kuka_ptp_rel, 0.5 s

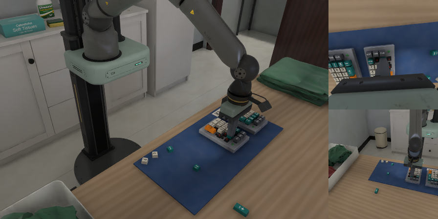R joints 1 55 10 76 -11 49 12, 667 58 51, 1 0 -100, 0 -100 0, 0. Torso joints 523. Base. Camera 978 -572 596, -57 59 -57, 70 71 2

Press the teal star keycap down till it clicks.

PTP_REL {A1 -0.03, A2 0.10, A3 -0.05, A4 -0.03, A5 0.04, A6 -0.06, A7 -0.03}
GRIP(0.1)
SET_torso({t1 -0.8})
